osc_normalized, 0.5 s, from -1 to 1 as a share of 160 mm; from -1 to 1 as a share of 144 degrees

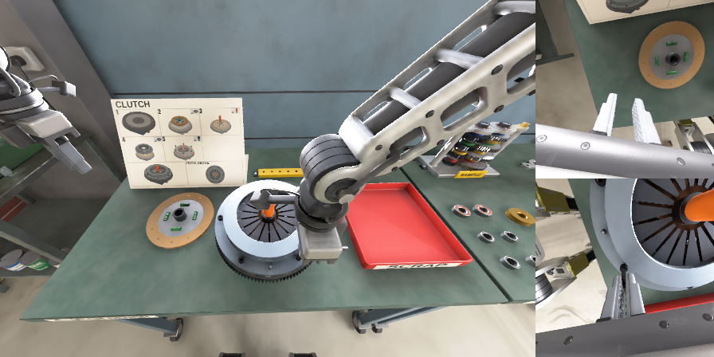R 271 -72 147, 0 0 -100, 100 2 0, 5. L 419 419 233, 0 0 -100, -34 -94 0, 24. Base. Head 0 45. Camera 121 0 490, 71 0 -71, 0 -100 0

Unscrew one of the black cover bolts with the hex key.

[-0.003, 0.001, -0.018, 0.000, 0.000, 0.007, 0.99, 0.000, 0.000, 0.000, 0.000, 0.000, 0.000, 0.57, 0.000, 0.000, 0.000, 0.000, 0.000]
